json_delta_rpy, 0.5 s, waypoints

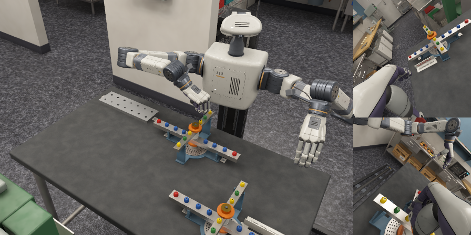R 418 -25 153, 2 17 -99, 8 98 17, 0, tips 21 43 81, 18 45 124, 6 44 74, -10 40 66, -22 39 60. L 557 383 213, 0 0 -100, -100 0 0, 96, tips 15 12 123, 21 -106 124, 4 -106 125, -13 -107 122, -28 -104 102. Base. Camera 1465 308 971, -73 -32 -61, -41 91 2

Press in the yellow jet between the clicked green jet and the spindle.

{"right": {"position": {"x": 18.7, "y": -3.8, "z": -25.8}, "thumb": {"thumb_x": -0.1, "thumb_y": 0.7, "thumb_z": 0.0}, "index": {"index_x": 0.0, "index_y": 1.1, "index_z": 0.0}, "middle": {"middle_x": 0.0, "middle_y": 0.0, "middle_z": -0.1}, "ring": {"ring_x": 0.0, "ring_y": -0.3, "ring_z": 0.2}, "little": {"little_x": 0.0, "little_y": 0.2, "little_z": 0.3}}, "left": {"position": {"x": 0.3, "y": 0.1, "z": -0.8}}, "base": {"forward": 0.0, "left": 0.1, "turn_left": 0.0}}
